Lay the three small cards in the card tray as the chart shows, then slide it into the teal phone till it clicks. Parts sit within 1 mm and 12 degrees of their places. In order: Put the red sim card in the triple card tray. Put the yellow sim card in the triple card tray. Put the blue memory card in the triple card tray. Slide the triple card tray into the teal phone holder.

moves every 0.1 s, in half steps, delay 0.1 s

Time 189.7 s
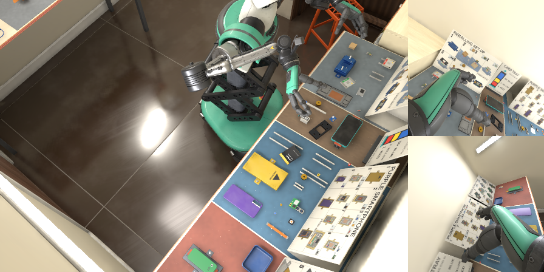C560 R570762428579538452444512418096t515488623i521606624m504606625r487607622l472604602e467763459 L626790526487544411401487508096t515512623i521394624m504394625r487393622l472396602e619831624

hold
R498492501e506510487 L498492501e496500493
R497476502e516522468 L497474502499500498500e487494482
R495458503499500498500e528522456 L496456500e479482475
R497448502e533512458 L496448500e476472475
R500450500e528490472 L498448501e477468476
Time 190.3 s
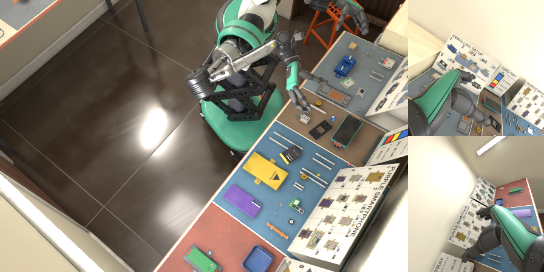C560 R569755429579537452444512418096t515488623i521606624m504606625r487607622l472604602e470767453 L625783526487544411401488509096t515512623i521394624m504394625r487393622l472396602e617829621

R502458499e514472488 L503456501e476472482
R504464500e502460496 L504464500e472474484
R504474500500500500500e501464497 L503476498e466482490
R504490500501500502500e504482495 L502490499501500502500e470496488
R503500498e504498495 L502500499e485504490
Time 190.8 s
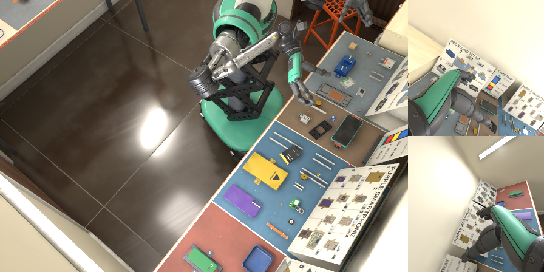C560 R570746429579537451444512418096t515488623i521606624m504606625r487607622l472604602e473760450 L626773526487544411401488509096t515512623i521394624m504394625r487393622l472396602e610822616

Re502502499 L502504499
hold
hold
hold
B500497495
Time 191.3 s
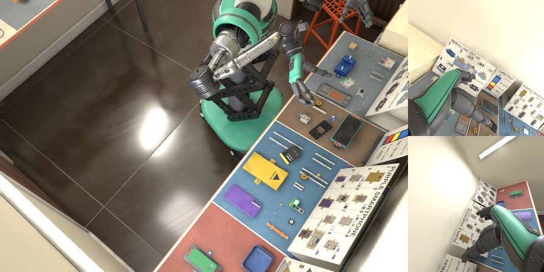C560 R571746428579538452444512418096t515488623i521606624m504606625r487607622l472604602e474760449 L626774526486545411401487509096t515512623i521394624m504394625r487393622l472396602e608823615

B500492486
B501487476
B501482467
B502476458
B502471449
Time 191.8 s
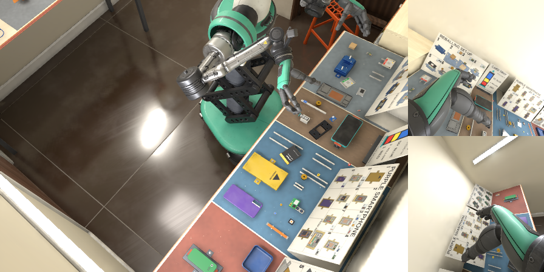C560 R557746419575538445438512423096t515488623i521606624m504606625r487607622l472604602e464759448 L620774512479544413402487516096t515512623i521394624m504394625r487393622l472396602e608823605

B501467441
B501463434
B501459428
B501457423
B500455420
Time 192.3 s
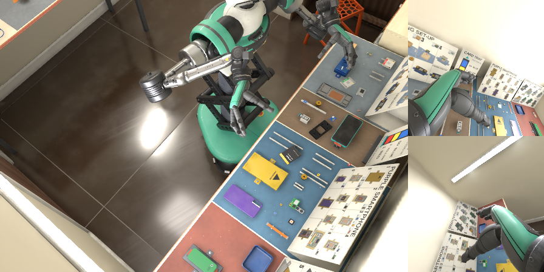C560 R511746397560538429421512439096t515488623i521606624m504606625r487607622l472604602e430759447 L595774473460544420409487539096t515512623i521394624m504394625r487393622l472396602e606823568

B501454418
B501453417
B501453417
B500454419
B501456422
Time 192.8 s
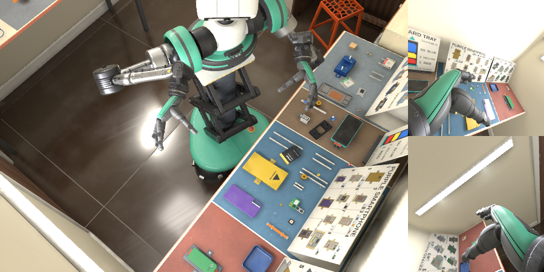C560 R455746386539538416408512463096t515488623i521606624m504606625r487607622l472604602e386760458 L555774437440545434423487562096t515512623i521394624m504394625r487393622l472396602e589823521

B501459425
B501461430
B501465437
B501469445
B501473453
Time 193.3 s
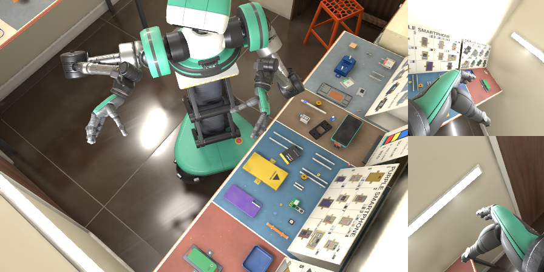C560 R398746391516538409401512488096t515488623i521606624m504606625r487607622l472604602e351760478 L508774414424545452442487580096t515512623i521394624m504394625r487393622l472396602e564823486

B501478462
B501484471
B501489480
hold
hold
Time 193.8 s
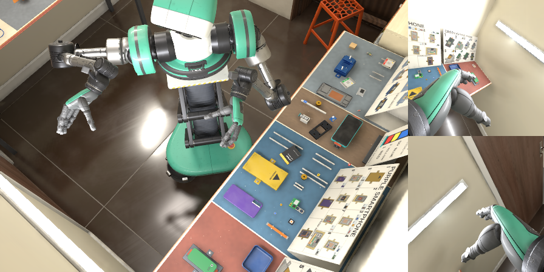C560 R370746400503538407401512501096t515488623i521606624m504606625r487607622l472604602e336760491 L483774407419545463453487587096t515512623i521394624m504394625r487393622l472396602e548823472

hold
hold
hold
hold
hold
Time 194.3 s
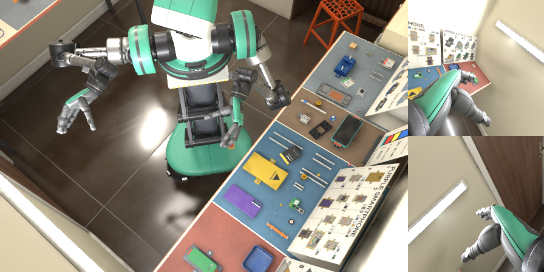C560 R371746400503538407401512502096t515488623i521606624m504606625r487607622l472604602e336759492 L484774407419544463453487587096t515512623i521394624m504394625r487393622l472396602e548823471

hold
hold
Li499500500m500504500
Li498500500m500524497r500516501l500505502
Li496500500m501551480r500543492l502529507
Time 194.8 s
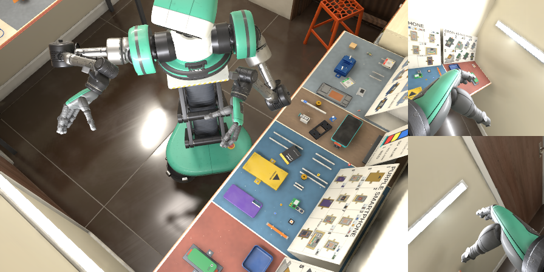C560 R371746400503538407401512501096t515488623i521606624m504606625r487607622l472604602e336759492 L483774407419544462453487587096t515512623i521394624m504396625r487393622l472396602e548823471

Li495500500m502556456r502563465l506558492
Lm502536456r503549448l507559464
Lm501513472r503524456l505535455
Lm501503491r501504479l501508466
Lm500501495l500499486
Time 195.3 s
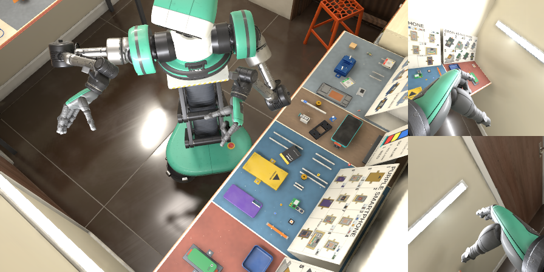C560 R371746400503538407401512501096t515488623i521606624m504606625r487607622l472604602e336759492 L483774407419544462453487587072t515512623i515396624m506455580r490460575l479462575e548823471

Lt500499500i500502500r500499496l500500494
L514506501501500497500t500493501i500507501
L532514503504498495500t500488501i500512500r500500497
L555524503505496493500t500486500i500508499
L574532501507494489500t500487495
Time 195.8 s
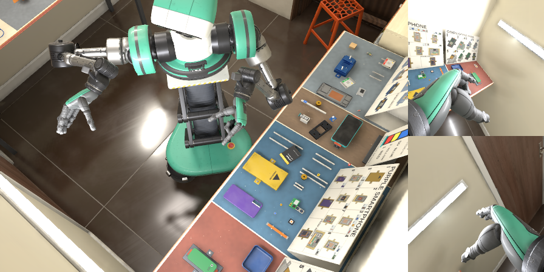C560 R371746399503538407401512501096t515488623i521606624m504606625r487607622l472604602e336759492 L488776407420547463452487586056t515503624i515408627m506456575r490460566l478461560e549823473

L596542502510494485500t500488489i500506491
L610550503511492482500t500488484i500511484
L618554504512492481500t501490487i501511484
L618552504512492481500t501488492i501509490
L617552502511492480500t501489497i501510497
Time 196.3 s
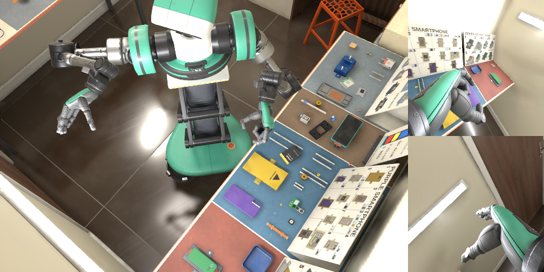C560 R371746400503538407401512501096t515488623i521606624m504606625r487607622l472604602e336760492 L515789408430561463444487582030t516484608i516422609m506456575r490460566l478461560e561825488

L617554502511492480500t501489499i501510499
L618554504512492481500t501492500i501512500
L618554504512490481500i501505500
L617554502513490479500t501497500i501505500
L617554502513492479500t500499499i500502499
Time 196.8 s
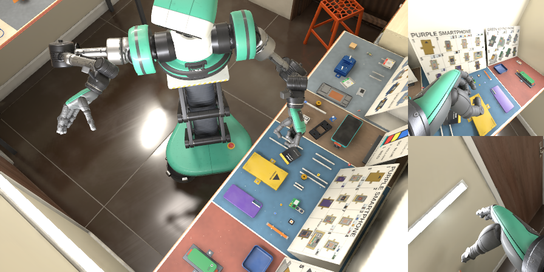C560 R371746400503538407401512501096t515488623i521606624m504606625r487607622l472604602e336760492 L547803408445576465436488576010t518471607i518435608m506457574r490460566l478461560e568824504

L617554502511492480500t499499497i501509496m500500498r500500498l501500499
L618556504512490481500t500501500i500501500m500500499r500499500l501500500
L617556502512490481500t500499500i500502500
L617554502511492480500t501491497i501506497m500500499r500500498l500499499
L617554502511492480500t500498501i500499501m500500501r500501500l500500501
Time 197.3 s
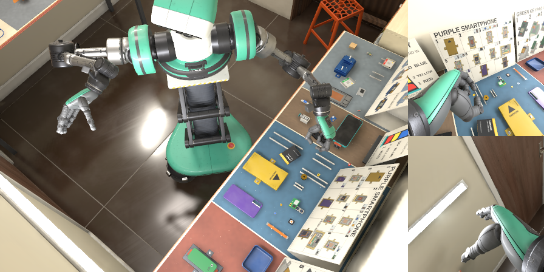C560 R371746400503538407401512501096t515488623i521606624m504606625r487607622l472604602e336760492 L579818409461588471430492571007t518469606i518439607m506457573r490459566l479461559e572821512

L617556502511490480500t500500501
L614560501511490480500r500500501l500500501
L611564500511492480500
L604568500510492481500
L593574501507492484500
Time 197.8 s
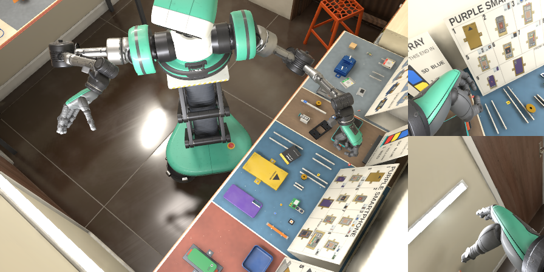C560 R371746400503538407401512501096t515488623i521606624m504606625r487607622l472604602e336760492 L610834410478595479424497565005t518468606i518439608m506457574r490460566l479461560e576817512

L567570500504496491500
L539558500501498495500
L516544500
L503534498
L499520498
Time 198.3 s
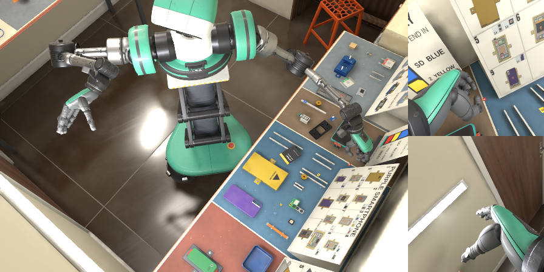C560 R371746400503538407401512501096t515488623i521606624m504606625r487607622l472604602e336759492 L623850410485597482422500563005t518468606i518439608m506457574r490460566l479461560e575817510

hold
hold
hold
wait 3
L499508498
L498518497
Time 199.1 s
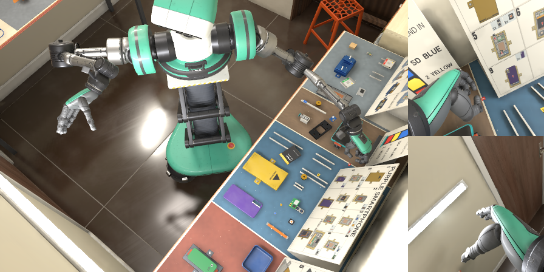C560 R371746400503538407401512501096t515488623i521606624m504606625r487607622l472604602e336759492 L623852410485597481422500563005t518468606i518439608m506457574r490460566l479461560e574818510

L495532496
L495540496500498500500
L496540498
L498532497
L499524498
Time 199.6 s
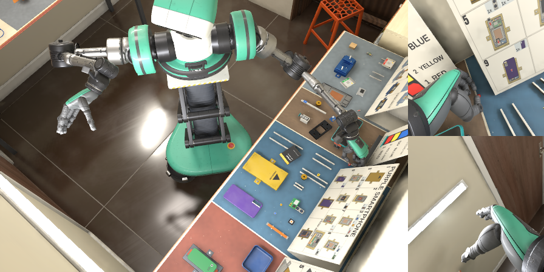C560 R371746400503538407401512501096t515488623i521606624m504606625r487607622l472604602e336759492 L622860409485597481422500562005t518468606i518439608m506457574r490460566l479461560e572820509

L500518500
L500512500500498500500
L500508500
hold
hold
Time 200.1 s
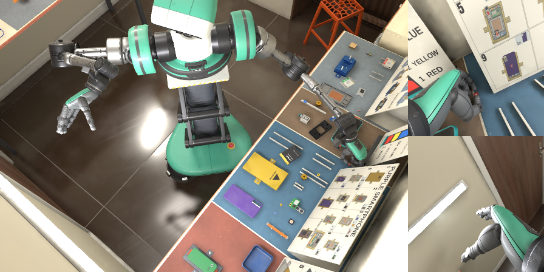C560 R371746400503538407401512501096t515488623i521606624m504606625r487607622l472604602e336759492 L622864409485597481421500562005t518468606i518439608m506457574r490460566l479461560e571821509

hold
Lt500501500i499499500
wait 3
Lt500498501i500502501
Lt500496501i501504501
Li501505500
Lt500496500i501505500
Li500505500
L500504500i500505500
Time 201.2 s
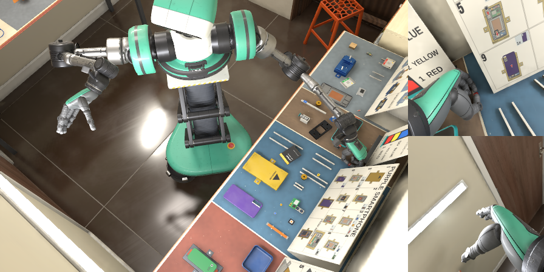C560 R371746400503538407401512501096t515488623i521606624m504606625r487607622l472604602e336759492 L622864409485597481421500562000t518464606i519444608m506457574r490460566l479461560e571821509

Lt500503500i500501500
Lt500500498i500503498m500500499r500500499l500500499
Lt500498498m500500497r500500497l500500497
Lt500497498i501504498l501500497
Lt500496499m500500497r500500497
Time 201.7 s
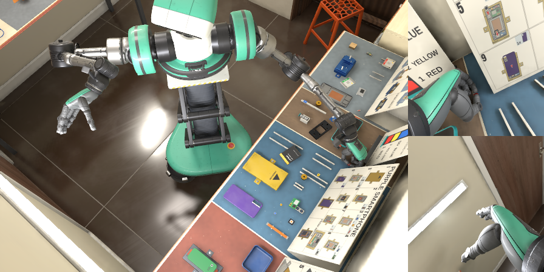C560 R371746400503538407401512501096t515488623i521606624m504606625r487607622l472604602e336759492 L622864409485597481421500562000t518465606i519445608m506457572r490460564l479461558e571821509

Lm500500497r500500497l501499498
Lm500500497l500500498
Lm500500497r500500497l500500498
Lm500500497l500500498
hold
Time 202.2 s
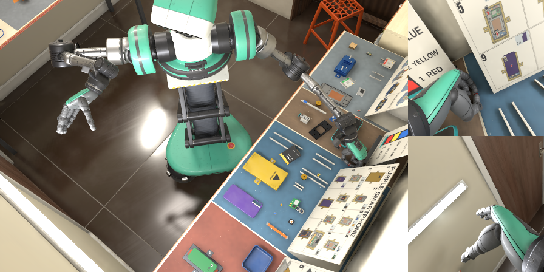C560 R371746400503538407401512501096t515488623i521606624m504606625r487607622l472604602e336759492 L622864409485597481421500562000t518465606i519445608m506457568r490460560l479460555e571821509

Lm500499498r500499498l500499498
hold
L500502500
Lm500500499r499498499l500499499
L500500500
L500498500
L500494500
L500486500t501497499
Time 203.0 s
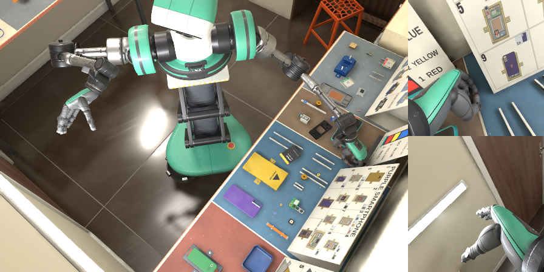C560 R371746400503538407401512501096t515488623i521606624m504606625r487607622l472604602e336759492 L622864409485597481421500562000t518465606i519445608m506456565r490458557l478458552e571821509

L500482500t501498499i500502499m500500501r500500501l501501501
L500486500m500500502r500501502l501501502
hold
Lm500500502r500501502
hold
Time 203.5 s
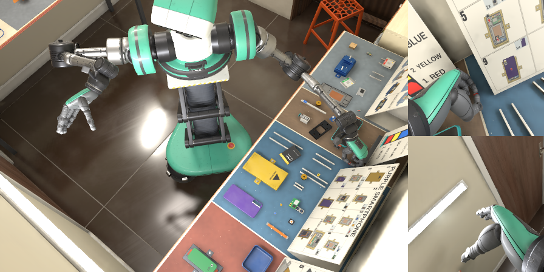C560 R371746400503538407401512501096t515488623i521606624m504606625r487607622l472604602e336759492 L622861409485597481421500562000t518465606i519446608m506456567r490459559l479460554e572821509

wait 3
L500486500
L498472504
L485464511
L467466523e505498536
L444478539
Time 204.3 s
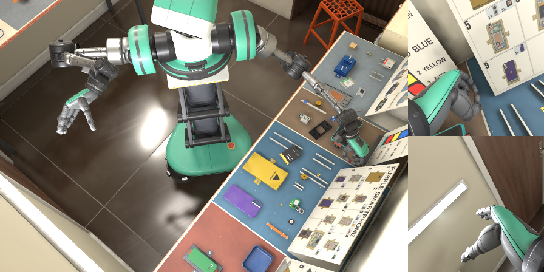C560 R371746399503538407401512501096t515488623i521606624m504606625r487607622l472604602e336759492 L622857409485597481421500562000t518465606i519446608m506456567r490459560l479460554e573820511

L425492550
L416500558t500497498i500503499l500500501
L412500560t500496498
L412500560501502502500m500500499r500499499l500500499
L414502559t500495498i501504498r500499498
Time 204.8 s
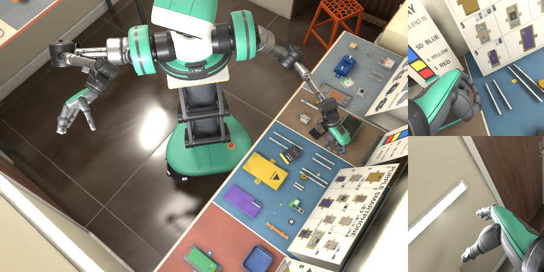C560 R371746400503538407401512501096t515488623i521606624m504606625r487607622l472604602e336759492 L605854421486597481421501561000t518465606i519446608m506456567r490459560l479460554e567824528

L414502559m500500498
L414500559l500499499
L414500559r500499499
L416502558
L428516551
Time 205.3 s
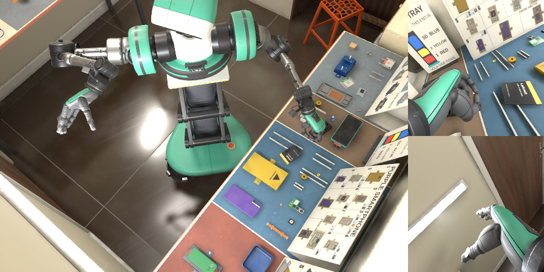C560 R371746400503538407401512501096t515488623i521606624m504606625r487607622l472604602e336759492 L580854438486597481422501562000t518465606i519445609m506456565r490458558l478459553e555828545

L446528538
L470536520t500496499
L488538507t500498499i500503498r500501501
L498532501m500500501l501501501e495496507
L500522500t501497498m500500502r500501502
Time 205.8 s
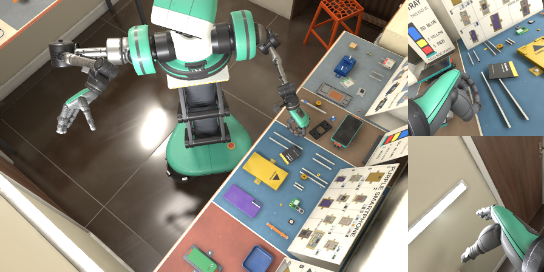C560 R371746400503538407401512501096t515488623i521606624m504606625r487607622l472604602e336759492 L568860446485597481422500562000t517465607i519445608m506456565r490457558l478459553e545828555

L500514500498500501500l501501502
L500510500
L500504500
hold
hold
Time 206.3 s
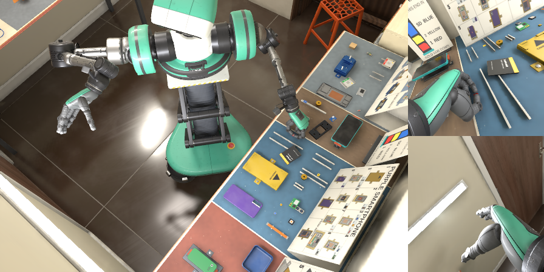C560 R371746400503538407401512501096t515488623i521606624m504606625r487607622l472604602e336759492 L568864446485597481422500562000t518465606i519445608m506456567r490458560l479460555e544827556

Lt500499499i500502499
Lt499500500i500501500
Lt500501500i500499500
Lt500502500i500498500
Lt500503501i499497500
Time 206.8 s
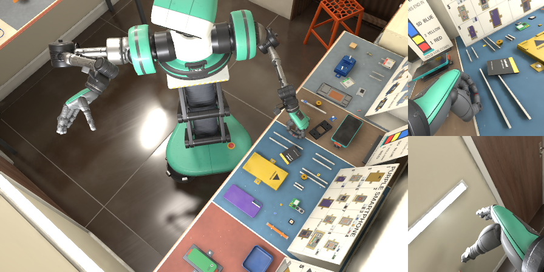C560 R371746400503538407401512501096t515488623i521606624m504606625r487607622l472604602e336759492 L568864446485597481422500562000t518465606i519446608m506456567r490458560l479460555e544827556

Lt500504500i499496500
Lt500504501i499495500
Lt500504500
Lt500501500
Lt500501500
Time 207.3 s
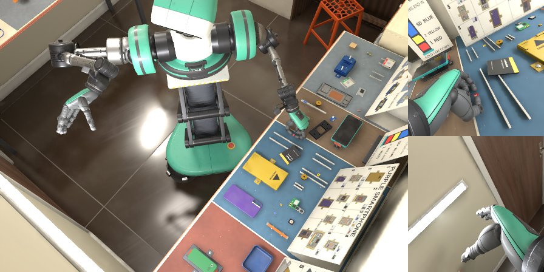C560 R371746400503538407401512501096t515488623i521606624m504606625r487607622l472604602e336759492 L568864446485597481422500562007t518470606i518440608m506456567r490458560l479460555e544827556

Li500501500
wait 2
L500492500t500501500i500496500m500500502r500500502l500500502
L500484500500502500500t500502500i500495500l500501503
L500482500500508500500t499500500i500496500m500500502l500502503
L500486500500516500500t500499500i500499500m500500505r500500502l500501503
L502488499500530500500
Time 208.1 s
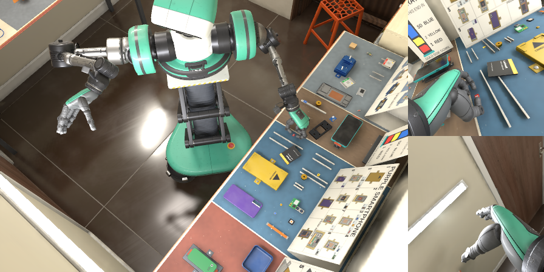C560 R371746400503538407401512501096t515488623i521606624m504606625r487607622l472604602e336759492 L568862446484597481423500564011t518472606i518436608m506456569r490459562l479461557e546827556

L502492499500542500500t500499500m500500504r500500502
L502494499500548500500r500500502
L502494499500552500500
L502492499500552500500r500501501
L503492498498552501500r500501501
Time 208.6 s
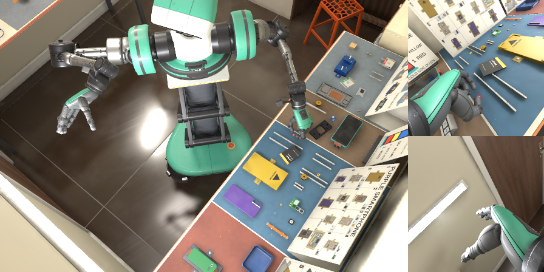C560 R371746400503538407401512501096t515488623i521606624m504606625r487607622l472604602e336759492 L568860446479597489452500588009t518470606i518436608m506456574r490459565l478461559e557817558

L503492498498552501500
L502490499498552501500
L502492499500552500500
L502494499500552500500
L502494496500552500500
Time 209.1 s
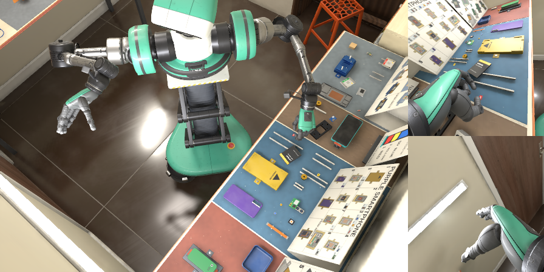C560 R371746400503538407401512501096t515488623i521606624m504606625r487607622l472604602e336759492 L568858446476597500498500600009t518470606i518436608m506456574r490460566l478461559e569808554

L502496496500552500500
L505500497500552500500
L505504497498552501500
L503504498500542500500
L502502499500532500500
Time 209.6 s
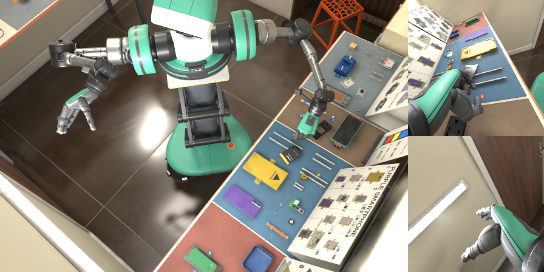C560 R371746400503538407401512501096t515488623i521606624m504606625r487607622l472604602e336759492 L569857446478597510544500590009t518470606i518436608m506456574r490460566l478461559e577804543

L502502499500522500500
L502502499500516500500
hold
hold
hold
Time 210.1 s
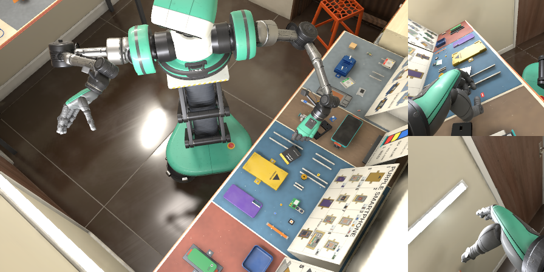C560 R371746400503538407401512501096t515488623i521606624m504606625r487607622l472604602e336759492 L570858446481597514561500579009t518470606i518436608m506456574r490460566l478461559e580802537

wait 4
L495506503500502500500
L490512506500504500500
L488520507500506500500e502498499
L488522507e502498499
L493520504500504500500
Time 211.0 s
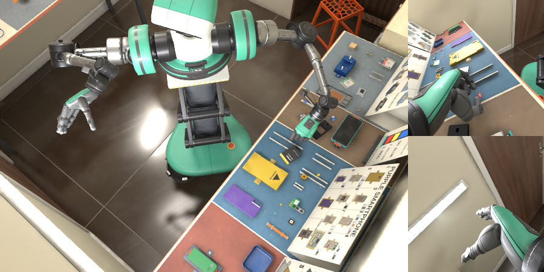C560 R371746400503538407401512501096t515488623i521606624m504606625r487607622l472604602e336759492 L568860447481597515563500578009t518470606i518436608m506456574r490460566l478461559e580803537

L497516502
L500510500500502500500
L500508500500502500500
Li499500500
hold
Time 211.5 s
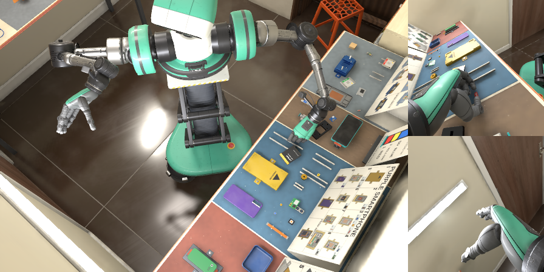C560 R371746400503538407401512501096t515488623i521606624m504606625r487607622l472604602e336759492 L567864447481597515565500576009t518470606i518437607m506456574r490460566l478461559e580803537

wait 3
Li499498501
hold
hold
Lt500495500i500504501
hold
Li501505500
Li501505500
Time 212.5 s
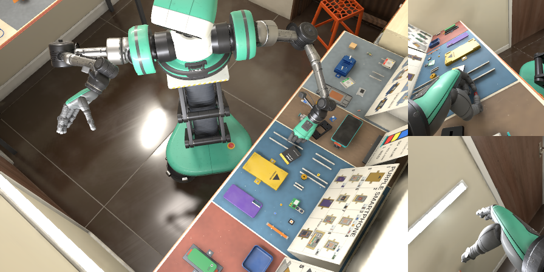C560 R371746400503538407401512501096t515488623i521606624m504606625r487607622l472604602e336759492 L567864447482597515565500576003t518466606i518440608m506456574r490460566l478461559e580803537

Li501505500
Lt500502500i500501500
Lt500500499i500502498m500500499r500500499l501500499
Lt500498498i500502498m500500497r500500497l501500497
Lt500496499i500504499
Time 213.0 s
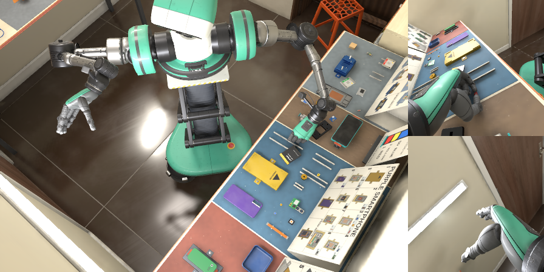C560 R371746400503538407401512501096t515488623i521606624m504606625r487607622l472604602e336759492 L567864447482597516565500576002t518466606i519443607m506456573r490460565l479461559e580803536

Lt500497499m500500497r500500497
Lm500500497r500500497l500500498
Li501504498m500500497l500499498
Lm500500497r500500497l500499498
hold
Lm500500497r500499498l500499498
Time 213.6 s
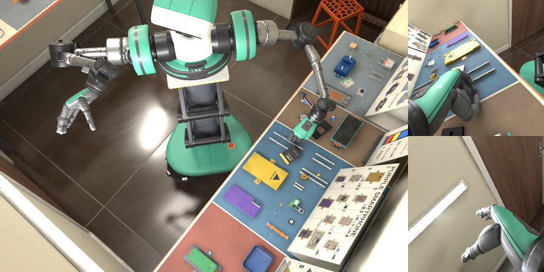C560 R371746400503538407401512501096t515488623i521606624m504606625r487607622l472604602e336759492 L567864447482597515565500576002t518466606i519443608m507456568r490460560l479460554e580803536

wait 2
Lr499499499l500499499
hold
L501500502
L501498502
L500494500
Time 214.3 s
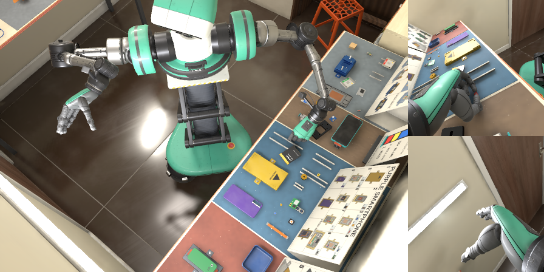C560 R371746400503538407401512501096t515488623i521606624m504606625r487607622l472604602e336759492 L567864447482597516565500576002t518466606i519443608m507456565r490458558l478458552e580803536

L500488500t500498499i500502499l501501501
L500484500t500499499m500500501r500500501
L498486501m500500502r500500502l501501502
hold
L500498500m500500502
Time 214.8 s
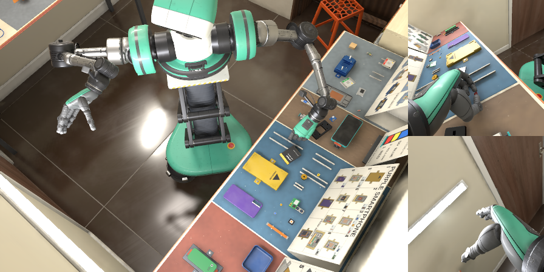C560 R371746400503538407401512501096t515488623i521606624m504606625r487607622l472604602e336759492 L567861447482597516565500576002t518466606i518443608m507456566r490458559l479460554e580802537

hold
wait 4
L501488502
L505476504
L509462511
L515454519
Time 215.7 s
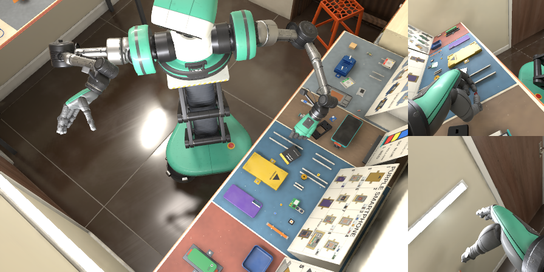C560 R371746400503538407401512501096t515488623i521606624m504606625r487607622l472604602e336759492 L568858448482597516565500576002t518466606i518443608m507456568r490458560l479460554e580802538

L530454536
L543462551
L551484561t500498499i501503499
L548506560t500497499i501504499
L538520545m500500499r500500499e489500520
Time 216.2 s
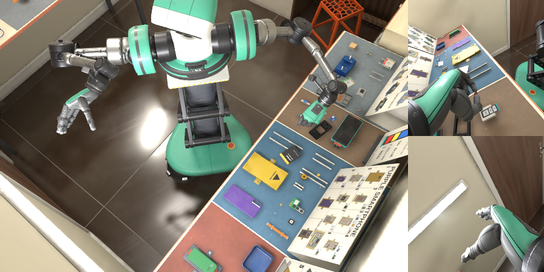C560 R371746400503538407401512501096t515488623i521606624m504606625r487607622l472604602e336759492 L578850459482597515564500576002t518466606i519443608m507456568r490458560l479460554e576804545

L526524529t500496499i500505498m500500498l500500499
L513522515i500504498r500500498
L508518509t500497499i500503499r500500499
L502510503m500500501r500500501l500500501
hold
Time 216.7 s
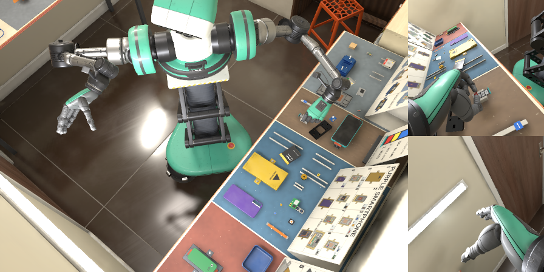C560 R371746400503538407401512501096t515488623i521606624m504606625r487607622l472604602e336759492 L583855465481597516565500576002t518466607i518443609m507456566r490458558l478460553e574804549

L500500500m500500502
hold
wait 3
L493500504
L485500511500498500500
L479502516
